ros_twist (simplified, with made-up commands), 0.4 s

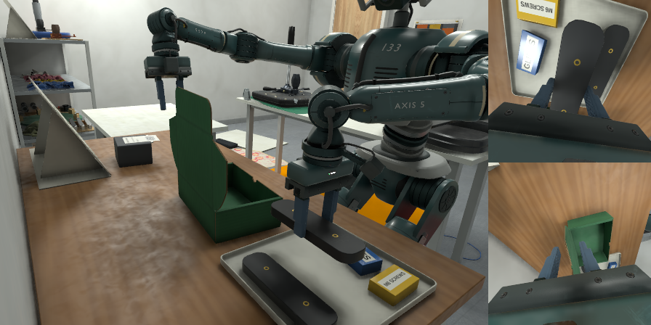R 625 -177 241, 0 26 -97, -100 0 0, 37. L 506 282 102, 0 -1 -100, 99 10 0, 55. Base. Camera 859 675 399, -44 -83 -34, -89 46 3

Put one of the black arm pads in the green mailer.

right_twist: {linear: {x: 0.000, y: 0.000, z: 0.000}, angular: {x: 0.00, y: 0.00, z: 0.00}}
right_gripper: {position: 0.037}
left_twist: {linear: {x: 0.027, y: -0.247, z: 0.045}, angular: {x: -0.01, y: 0.01, z: -0.08}}
left_gripper: {position: 0.045}
cmd_vel: {linear: {x: 0.000, y: 0.000}, angular: {z: 0.000}}
